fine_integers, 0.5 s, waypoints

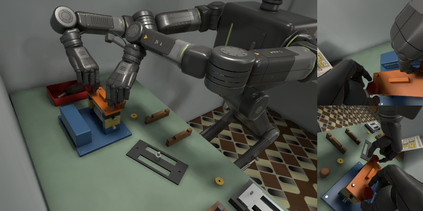R 605 -159 143, 0 0 -100, -34 94 0, 22, tips 15 21 124, 15 73 125, 7 44 74, -10 40 66, -22 39 59. L 546 -43 142, 0 1 -100, -78 -62 -1, 22, tips 15 -21 124, 15 -73 126, 6 -43 74, -10 -40 66, -22 -39 59. Base. Camera 725 467 544, -45 -66 -60, -87 47 14
60481,-15879,14342,-5406,30915,10,2233,1496,2108,12448,1534,7305,12521,662,4376,7368,-982,3991,6602,-2170,3916,5903,54623,-4275,14233,-28240,13623,-3,2246,1530,-2077,12429,1487,-7308,12561,608,-4339,7404,-960,-3999,6581,-2153,-3923,5916,0,0,0

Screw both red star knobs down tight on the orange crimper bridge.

60403,-15902,14287,3853,31176,-13,26,1643,3815,12087,1641,5646,12179,666,4376,7168,-982,3991,6402,-2112,3914,5757,54695,-4218,14219,-23000,21335,46,45,1580,-3798,12067,1699,-5329,12123,609,-4345,7162,-960,-3999,6332,-2103,-3923,5716,0,2,0
